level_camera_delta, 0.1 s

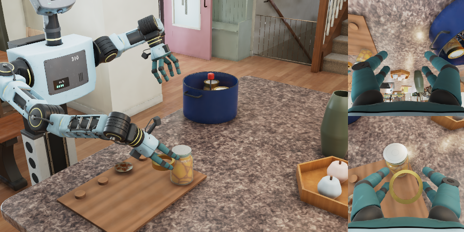R -41 661 1107, 60 70 39, 54 0 -84, 65, tips 18 -41 131, 19 41 131, -19 42 131, -19 -43 131. L -31 546 1558, 36 91 -22, 53 -1 85, 73, tips 19 45 131, 19 -45 131, -19 -45 131, -19 44 131. Base. Camera 808, -1 42 91, 100 2 0

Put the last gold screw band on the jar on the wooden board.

R500479499500500500501t500500500i500500500m500490499r500511500 L501479500500500500499t500500500i500500500m500499500r500500500 B500500500
